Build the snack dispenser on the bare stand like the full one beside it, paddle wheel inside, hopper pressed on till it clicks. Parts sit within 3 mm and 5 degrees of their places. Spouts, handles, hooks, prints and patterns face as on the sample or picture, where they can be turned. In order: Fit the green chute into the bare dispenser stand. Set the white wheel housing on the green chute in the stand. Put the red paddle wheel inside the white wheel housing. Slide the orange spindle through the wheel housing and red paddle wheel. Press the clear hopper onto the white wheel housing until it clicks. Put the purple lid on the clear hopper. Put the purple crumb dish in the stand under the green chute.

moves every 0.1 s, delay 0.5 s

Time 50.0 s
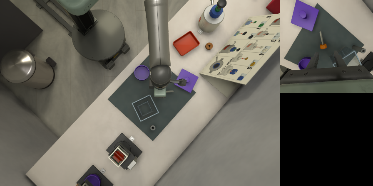C584 R519744280505599487498487401048e500648369

R500500500
hold
R500501500
R500506499500500499500
R500512498500500498500
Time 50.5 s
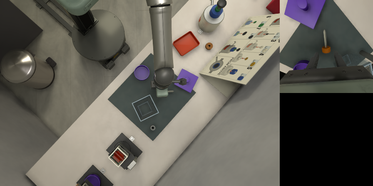C584 R520755281500599487506487401048e504657368

R500518498500500497500
R500521497500500497500
R500517498
R500510499
R500505500
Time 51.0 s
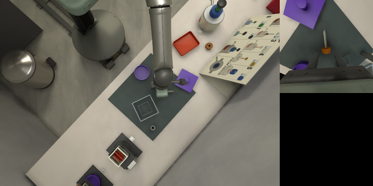C584 R520757281501599488505487401048e504658368

hold
hold
R500499500500500500475
hold
R500500500
